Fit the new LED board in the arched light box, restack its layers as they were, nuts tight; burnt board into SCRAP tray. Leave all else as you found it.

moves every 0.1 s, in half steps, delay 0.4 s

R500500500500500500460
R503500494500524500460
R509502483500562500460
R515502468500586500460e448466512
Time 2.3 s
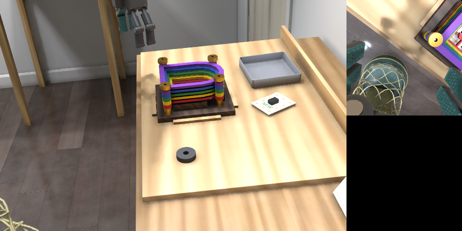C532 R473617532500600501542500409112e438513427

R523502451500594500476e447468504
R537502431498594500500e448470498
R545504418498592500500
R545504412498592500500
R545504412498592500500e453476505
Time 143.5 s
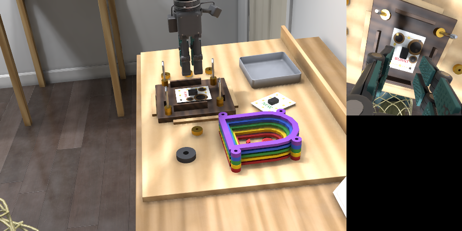C532 R507630511500600500507500400042e446520422

R500526500
R500522500
R500512500
hold
R500498500500500500460
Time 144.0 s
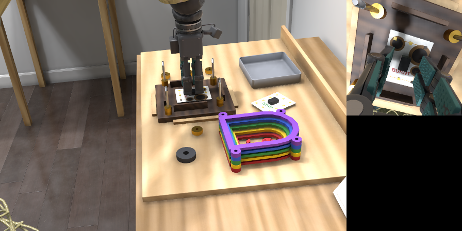C532 R507643511500600500507500400042e451524425

R500500500500500500460
R500500500500500500461
hold
hold
hold
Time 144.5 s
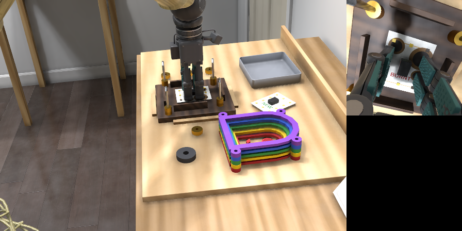C532 R507646511500600500507500400039e452525426

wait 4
R498502500
hold
hold
R498500500500492500500
R500500500500482500500
R500500500500478500500
R500498500500478500500
R500496500500482500500e508510485
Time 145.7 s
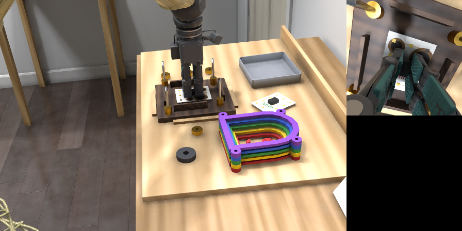C532 R507646511500600500508500400015e452525426

R500492500
R498488500
R498488500
R500494500
hold
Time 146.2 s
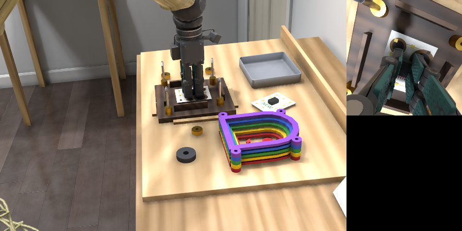C532 R507646511500600500517500401016e453526424

hold
hold
R500486502
R500472502
R498450500
R498434500e480484483
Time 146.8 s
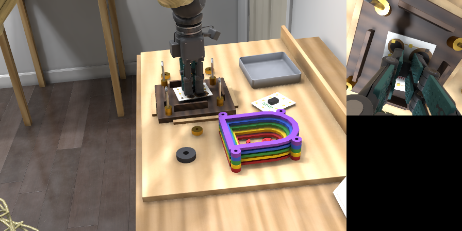C532 R507644511500600500521500402015e453526423

R502424502498502500500e480482483
R506426503
R518442513500502500500
R533462521500502500500
R556482531
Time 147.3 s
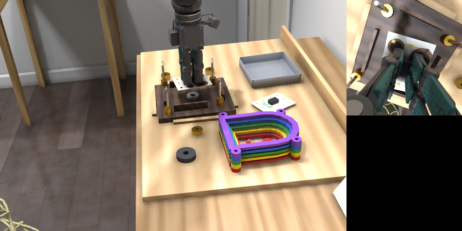C532 R507634511500600500521500402015e449523420

R573496541500502500500e537530550
R584502549e546540559
R591502552500502498500e547544566
R593500552500502498500
R591502552500502498500
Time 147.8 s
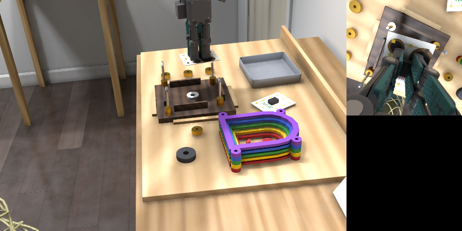C532 R515620515500600500519500402015e449522424

R591502554500502498500
R591502552e542562575
R586506549502502498500e540566571
R575516541e533564565
R554532530500502498500e525556550
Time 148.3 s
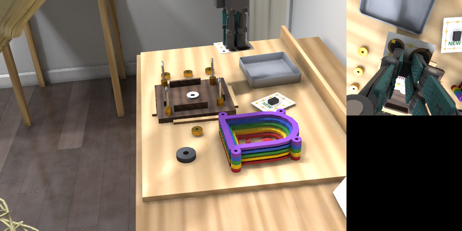C532 R539621528499600499517500402015e461534442

R533544521e520544531
R517542511500502498500
R506532503500504498500
R500516500500502498500
hold
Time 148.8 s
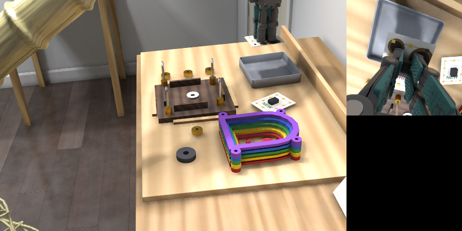C532 R559624539499600500516500401015e471551460

hold
hold
R496512499
R494528499
R492548497500502500500
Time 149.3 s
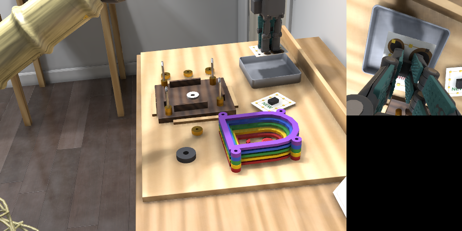C532 R562631541500600500514500401015e473555463

R494560497
R494558497
R498548500
R498536502e510518498
R498526502500500500527
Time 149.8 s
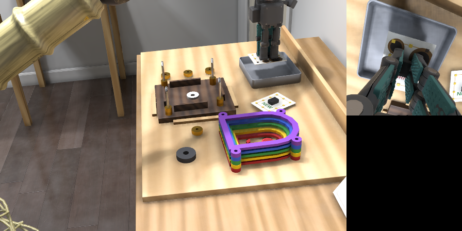C532 R561639540500600500513500401015e473556462

R500512500
hold
R500506500
R500504500500500500497
R500504500500500500490
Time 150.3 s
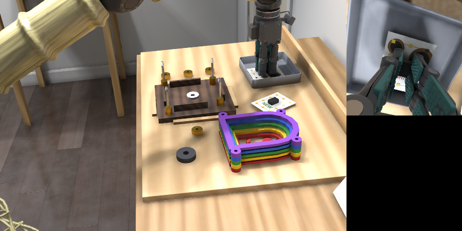C532 R560649540500600500513500401020e475560462

R500504500500500500490
R500506500500500500510
hold
hold
hold
